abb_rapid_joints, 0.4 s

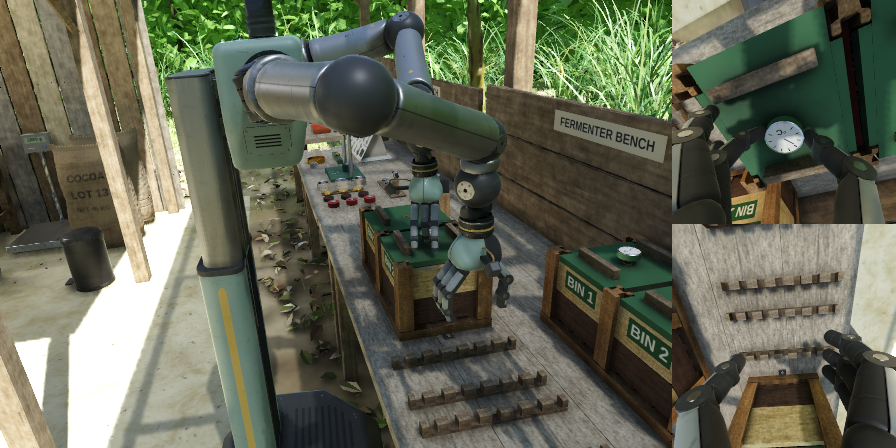R joints 105 72 -126 115 -69 -5 -55, 413 -407 194, 0 -1 -100, -99 -10 0, 90, tips 0 -55 145, 23 53 146, 0 53 147, -23 53 147. L joints 105 -10 -117 100 -57 7 89, 399 -110 217, 4 -3 -100, 34 94 -1, 41, tips 0 31 145, 23 -79 144, 0 -28 147, -23 -79 145. Torso joints 841. Base. Camera 152 -1165 690, 2 93 -38, 99 -6 -8
T_ROB_R: MoveAbsJ [104.7,72.1,-125.5,114.7,-68.9,-5.1,-55.5], vmax, fine, tool0;
T_ROB_R: g_MoveTo 89.6;
T_ROB_R: Set_thumb [0.0,-54.7,145.2];
T_ROB_R: Set_index [23.0,53.2,146.4];
T_ROB_R: Set_middle [0.0,52.7,147.1];
T_ROB_R: Set_ring [-23.0,53.0,147.0];
T_ROB_L: MoveAbsJ [104.7,-9.9,-117.3,99.8,-57.4,6.8,89.4], vmax, fine, tool0;
T_ROB_L: g_MoveTo 41.2;
T_ROB_L: Set_thumb [0.0,30.8,144.5];
T_ROB_L: Set_index [23.0,-78.5,144.3];
T_ROB_L: Set_middle [0.0,-28.1,146.8];
T_ROB_L: Set_ring [-23.0,-78.5,145.1];
Set_torso [840.9];
Set_base [0.0,0.0,0.0];

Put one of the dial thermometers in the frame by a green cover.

T_ROB_R: g_MoveTo 90.3;
T_ROB_R: Set_thumb [0.0,-55.1,145.1];
T_ROB_R: Set_index [23.0,53.4,147.2];
T_ROB_R: Set_middle [0.0,53.1,147.0];
T_ROB_R: Set_ring [-23.0,53.4,147.0];
T_ROB_L: MoveAbsJ [106.3,-9.1,-115.7,100.9,-58.5,8.0,89.8], vmax, fine, tool0;
T_ROB_L: g_MoveTo 52.2;
T_ROB_L: Set_thumb [0.0,37.8,144.7];
T_ROB_L: Set_index [23.0,-86.6,140.3];
T_ROB_L: Set_middle [0.0,-35.2,146.8];
T_ROB_L: Set_ring [-23.0,-86.6,141.1];
Set_base [0.1,-0.1,0.0];
